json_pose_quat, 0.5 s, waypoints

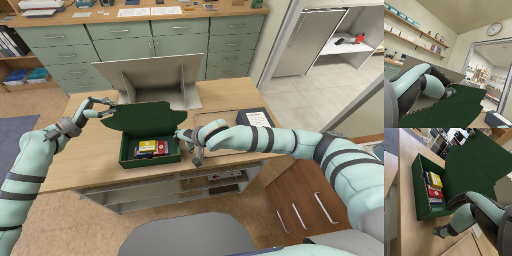R 404 -26 934, 9 7 -99, 74 66 12, 53, tips 13 7 105, 18 72 106, 3 72 105. L 474 175 1092, 8 -98 -20, -92 0 -38, 0, tips 13 -33 104, 17 -43 106, 4 -42 104. Base. Head -8 50. Camera 92 -10 1451, 60 -9 -79, -14 -99 1
{"right": {"position": [0.404, -0.026, 0.934], "rotation": [0.026, 0.409, 0.911, 0.052], "gripper": 0.053, "thumb": [0.013, 0.007, 0.105], "index": [0.018, 0.072, 0.106], "middle": [0.003, 0.072, 0.105]}, "left": {"position": [0.474, 0.175, 1.092], "rotation": [0.327, 0.453, -0.627, 0.543], "gripper": 0.000, "thumb": [0.013, -0.033, 0.104], "index": [0.017, -0.043, 0.106], "middle": [0.004, -0.042, 0.104]}, "base": [0.000, 0.000, 0.000], "head": [-0.138, 0.871]}

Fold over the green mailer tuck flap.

{"right": {"position": [0.404, -0.026, 0.931], "rotation": [0.023, 0.408, 0.911, 0.049], "thumb": [0.013, 0.006, 0.105], "middle": [0.003, 0.073, 0.106]}, "left": {"position": [0.449, 0.175, 1.076], "rotation": [0.127, 0.325, -0.696, 0.628], "thumb": [0.017, -0.060, 0.090], "index": [0.016, -0.023, 0.095], "middle": [0.004, -0.036, 0.101]}, "head": [-0.137, 0.870]}
